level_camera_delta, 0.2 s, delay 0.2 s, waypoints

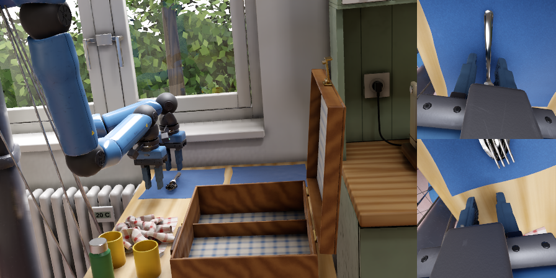R -232 606 1594, 0 100 -1, 96 0 -29, 30. L -178 607 1755, 0 100 0, 96 0 -29, 30. Base. Camera 659, -3 28 96, 100 10 0

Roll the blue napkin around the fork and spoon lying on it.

R500500500500499500500 L500500500500499500500 B500500578
